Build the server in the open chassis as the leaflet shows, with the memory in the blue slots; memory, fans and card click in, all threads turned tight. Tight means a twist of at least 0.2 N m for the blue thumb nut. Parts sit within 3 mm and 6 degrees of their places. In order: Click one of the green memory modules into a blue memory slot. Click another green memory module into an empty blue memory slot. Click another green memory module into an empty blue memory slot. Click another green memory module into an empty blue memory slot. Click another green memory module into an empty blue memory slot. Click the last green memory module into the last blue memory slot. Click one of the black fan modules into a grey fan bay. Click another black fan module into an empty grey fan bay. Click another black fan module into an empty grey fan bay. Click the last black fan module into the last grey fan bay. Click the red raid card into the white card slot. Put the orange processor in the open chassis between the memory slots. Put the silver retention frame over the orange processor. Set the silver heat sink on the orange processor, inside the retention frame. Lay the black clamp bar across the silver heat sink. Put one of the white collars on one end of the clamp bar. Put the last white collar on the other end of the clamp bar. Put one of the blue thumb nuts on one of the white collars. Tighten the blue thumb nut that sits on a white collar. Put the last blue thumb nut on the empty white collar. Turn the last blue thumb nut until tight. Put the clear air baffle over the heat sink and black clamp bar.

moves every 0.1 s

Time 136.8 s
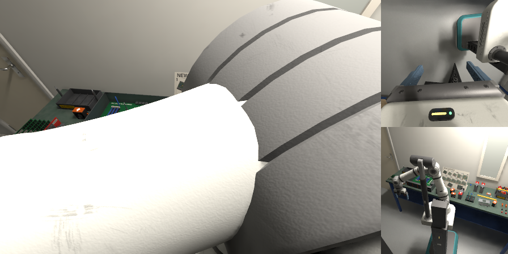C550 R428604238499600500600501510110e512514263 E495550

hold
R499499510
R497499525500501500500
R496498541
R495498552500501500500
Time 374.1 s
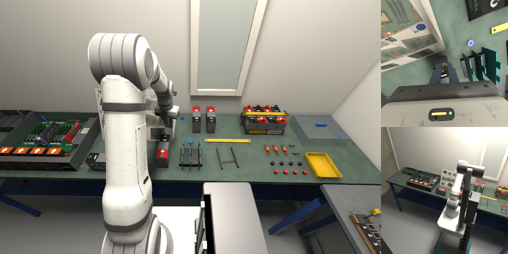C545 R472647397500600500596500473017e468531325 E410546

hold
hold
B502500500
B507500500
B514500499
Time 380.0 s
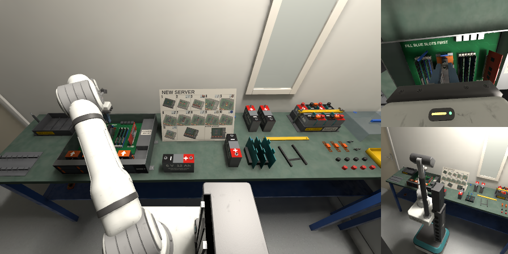C545 R378660420499600500600501501017e421567345 E410546

R500514500
R500513500
R500513499
R500511500
R501507500
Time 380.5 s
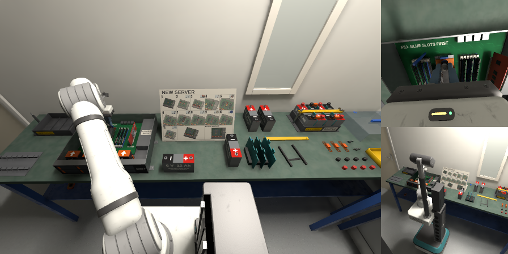C545 R378665420499600501600501501016e420569346 E410546

hold
R501507500
hold
R501505500
R500492500
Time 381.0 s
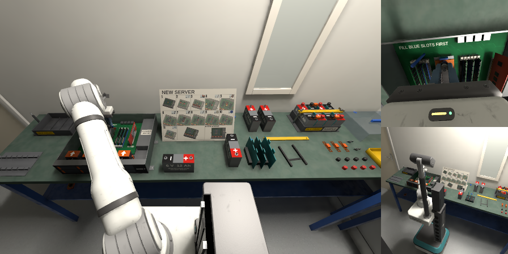C545 R378667420499600500600501501016e420570346 E410546

R500484500
R500480500
R500482500
R499489500
hold
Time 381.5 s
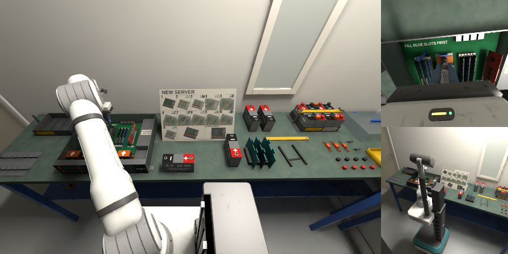C545 R378659420499600500600501501016e421566345 E410546

R500500500
hold
hold
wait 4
R500505500
R500510500
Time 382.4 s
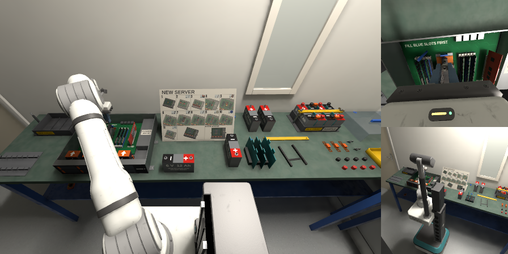C545 R378660420499600500600501501016e421567345 E410546

R500514500
R500513500
R500512499
R500511500
R500507500
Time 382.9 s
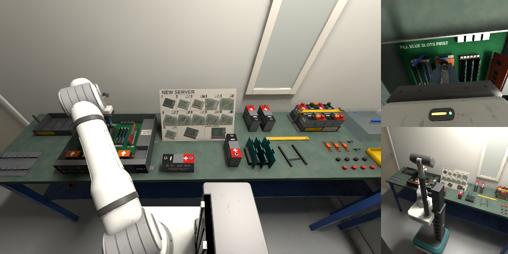C545 R378666420499600500600501501016e420570346 E410546

hold
hold
hold
R500500500500500500512
hold
hold
